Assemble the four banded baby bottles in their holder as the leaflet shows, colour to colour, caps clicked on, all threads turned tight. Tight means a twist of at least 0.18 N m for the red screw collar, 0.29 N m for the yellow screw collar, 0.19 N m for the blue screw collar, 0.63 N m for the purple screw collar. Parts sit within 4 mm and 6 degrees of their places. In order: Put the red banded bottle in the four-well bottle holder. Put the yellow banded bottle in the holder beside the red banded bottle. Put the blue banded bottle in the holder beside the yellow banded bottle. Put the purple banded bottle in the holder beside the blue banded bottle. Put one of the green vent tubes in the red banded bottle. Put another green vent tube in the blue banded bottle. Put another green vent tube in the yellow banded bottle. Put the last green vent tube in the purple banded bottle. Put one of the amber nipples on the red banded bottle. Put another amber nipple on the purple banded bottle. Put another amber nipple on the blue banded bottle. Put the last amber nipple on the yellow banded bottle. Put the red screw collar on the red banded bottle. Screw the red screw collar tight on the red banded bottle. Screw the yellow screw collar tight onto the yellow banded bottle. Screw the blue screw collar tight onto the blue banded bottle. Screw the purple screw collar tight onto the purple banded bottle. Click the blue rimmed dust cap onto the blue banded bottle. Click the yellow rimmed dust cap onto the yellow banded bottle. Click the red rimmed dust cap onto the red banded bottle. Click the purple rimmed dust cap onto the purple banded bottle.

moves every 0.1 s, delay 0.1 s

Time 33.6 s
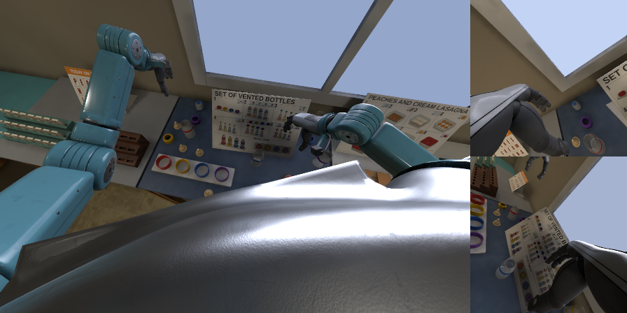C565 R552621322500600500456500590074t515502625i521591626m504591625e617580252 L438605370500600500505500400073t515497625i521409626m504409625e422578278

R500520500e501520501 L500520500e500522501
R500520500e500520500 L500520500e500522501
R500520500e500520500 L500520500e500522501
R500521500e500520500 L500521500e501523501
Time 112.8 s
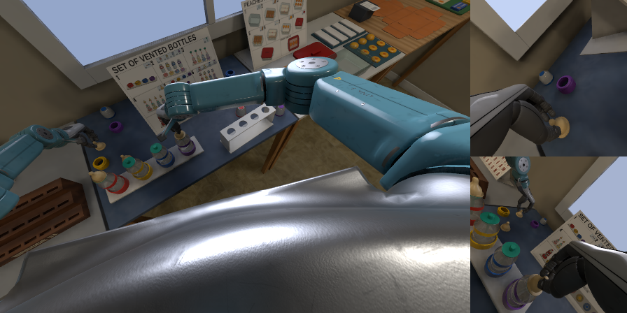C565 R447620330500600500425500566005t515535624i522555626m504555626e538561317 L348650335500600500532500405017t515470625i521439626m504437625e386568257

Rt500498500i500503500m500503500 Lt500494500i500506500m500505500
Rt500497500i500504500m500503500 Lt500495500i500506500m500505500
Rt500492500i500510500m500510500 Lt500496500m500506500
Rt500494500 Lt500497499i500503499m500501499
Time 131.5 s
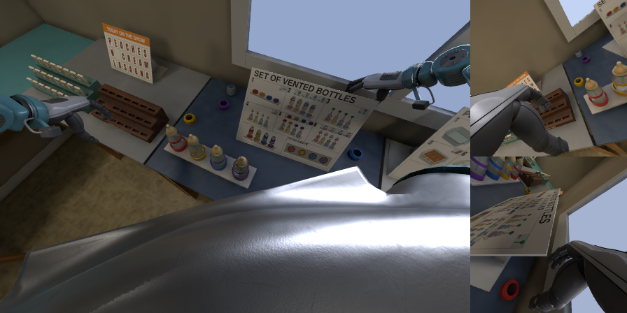C565 R615615357512598516421499562068t515505625i521588626m504589625e630536273 L401598316500600500490500400068t515495625i522412626m504412625e367541227

R495552511
R498549510
R502545508
R504537505
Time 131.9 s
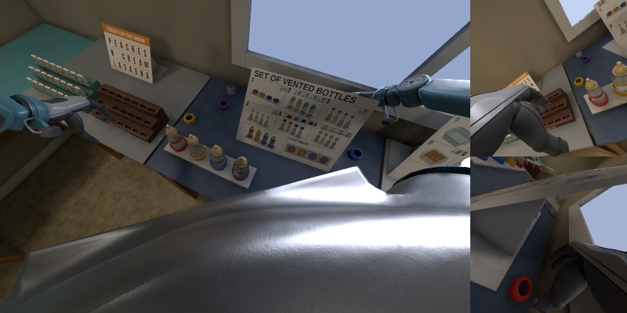C565 R614637361512598516421500561068t515505625i521588626m504589625e624547284 L402598316500600500490500400068t515495625i522412626m504412625e367541227

R504528503
R503515501
hold
hold
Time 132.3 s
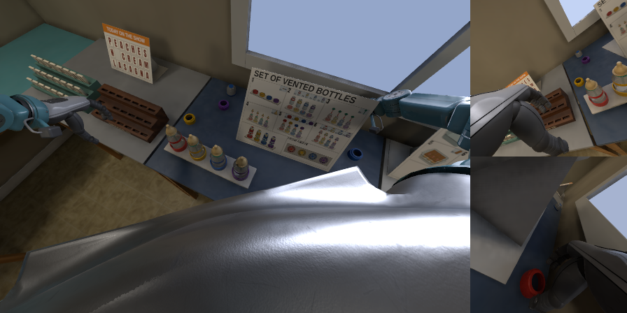C565 R615649362512598516421500561068t515505625i521588626m504589625e618557288 L402598316500600500490500400068t515495625i522412626m504412625e367541227

hold
R500509500
R501517500e491518500
R500519499e490521500
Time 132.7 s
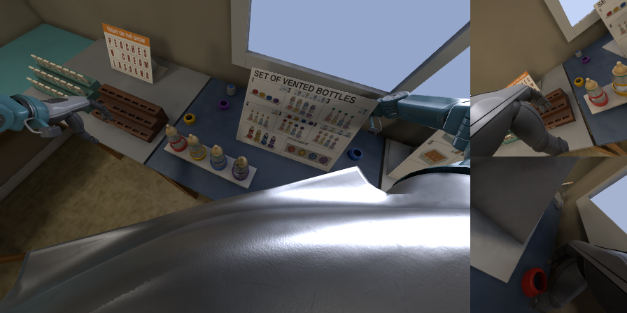C565 R615651363512598516421500561068t515505625i521588626m504589625e618558289 L402598316500600500490500400068t515495625i522412626m504412625e367541227

R501515499
R500508500
hold
hold
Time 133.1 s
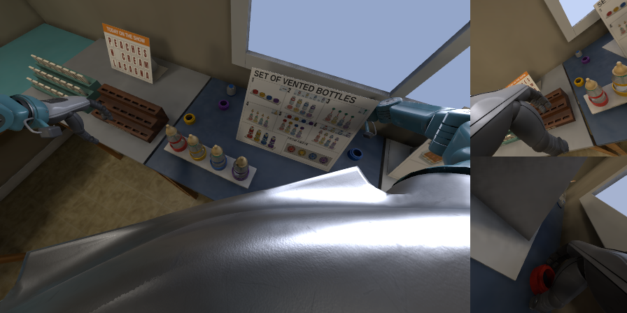C565 R615656362512598516421500561068t515505625i521588626m504589625e614565289 L402598316500600500490500400068t515495625i522412626m504412625e367541227

Ri500498500m501497500
R500500500t500503500i500496500m501495500
Rm500495500
Ri500496500m500495500
Rt500503500i500496500m500495500
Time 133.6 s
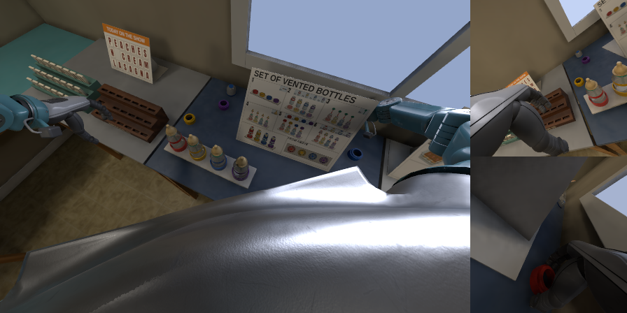C565 R615656362512598516421500561062t515507625i521585626m504584625e614565289 L401598316500600500490500400068t515495625i522412626m504412625e367541227

Ri500496500m500495500
Rt500503500i500495500m500495500
Rt500503500i500495500m500495500
Rt500503500i500495500m500495500
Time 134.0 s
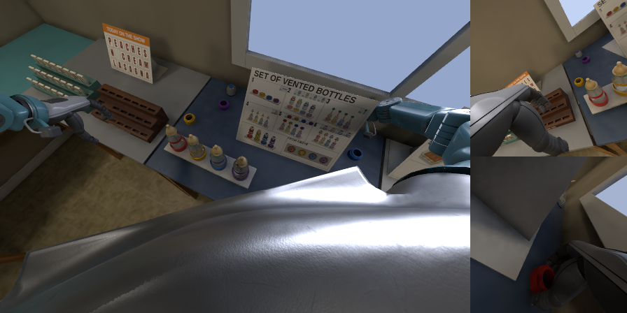C565 R615656362512598516421500561053t515510625i521579626m504578625e614565289 L401598316500600500490500400068t515495625i522412626m504412625e367541227

Rt500503500i500494500m500495500
Rt500499500i500494500m500500499
Rt500503499i500498499m500499499
Rt501511499i500495499m500497499
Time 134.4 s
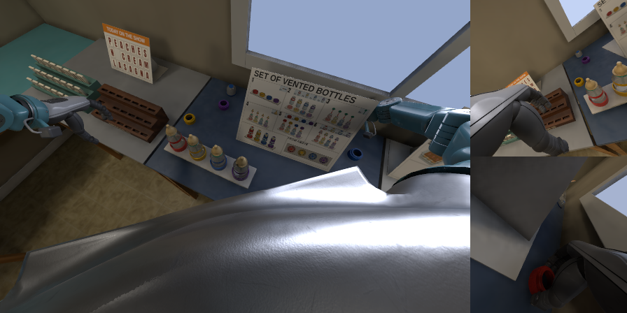C565 R615656362512598516421500561050t515509625i521574626m504575625e614565289 L402598316500600500490500400068t515495625i522412626m504412625e367541227

Rt501519498i500491498m500494499
R500497500t501520498i499489498m500493499
R500484500t501520497i499487497m500492498
R501467500500499500500m500491498e519477487
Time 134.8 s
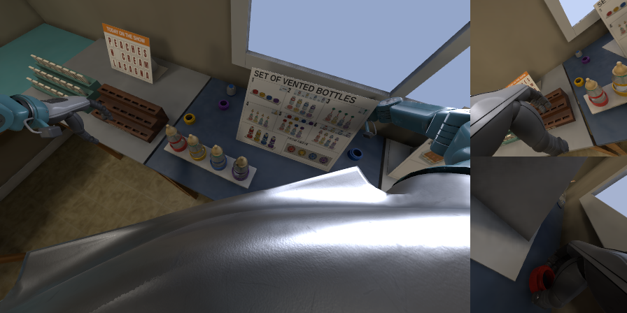C565 R615655362512598516421500561047t515513624i521574625m504574625e614565289 L402598316500600500490500400068t515495625i522412626m504412625e367541227

R501451500
R500441500500499500500
R500438500500498500500
R500438500
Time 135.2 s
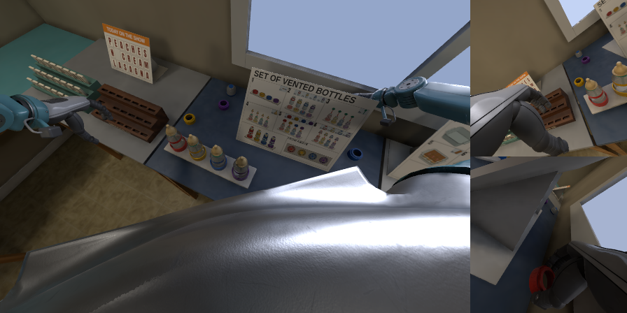C565 R615634362513598517420500560047t515512624i521574625m504574625e623552283 L401598316500600500490500400068t515495625i522412626m504412625e367541227

R500438500500498501500
R500438500500498501500
R500439500500498500500
R498439500500498500500
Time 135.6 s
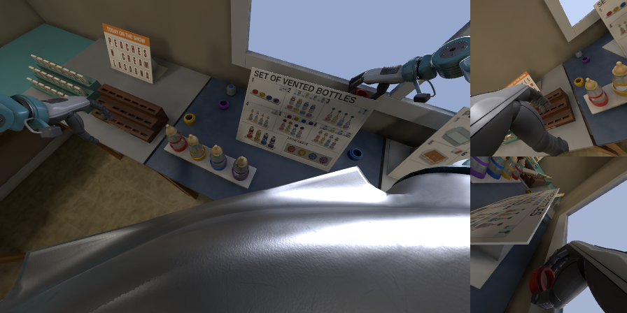C565 R615608362512598517418500558046t515512624i521574625m504574625e628538276 L401598316500600500490500400068t515495625i522412626m504412625e367541227

R490441499
R480446497499498501500
R464461495
R451478493500498500500
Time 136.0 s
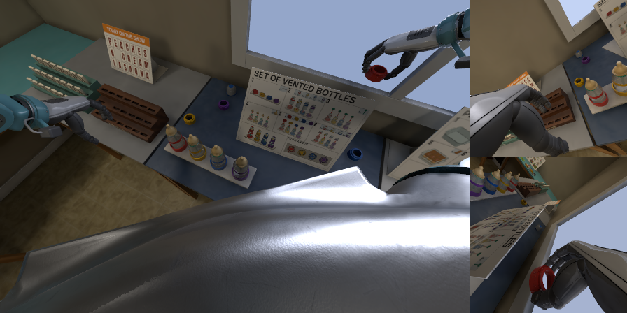C565 R610584361511598517417500556046t515512624i521574625m504574625e630532272 L401598316500600500490500400068t515495625i522412626m504412625e367541227

R442493491500498500500
R439502490500498500500
R439507491500498501500
R439508491500498501500t500520497i500488498m501492498
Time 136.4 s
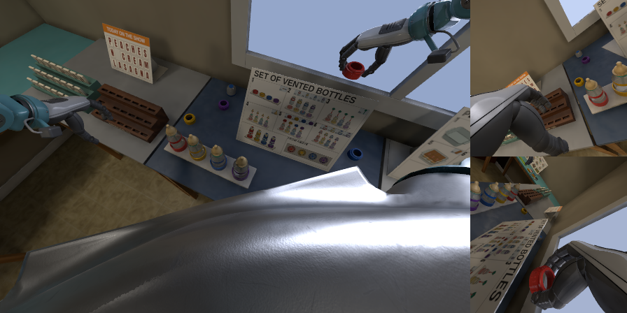C565 R585581358512598518416501553046t515512624i521574625m504574625e630532273 L402598316500600500490500400068t515495625i522412626m504412625e367541227

R439507490500498501500
R439507490500498501500
R439507491500498501500e484519529
R439507491500498501500e479519533
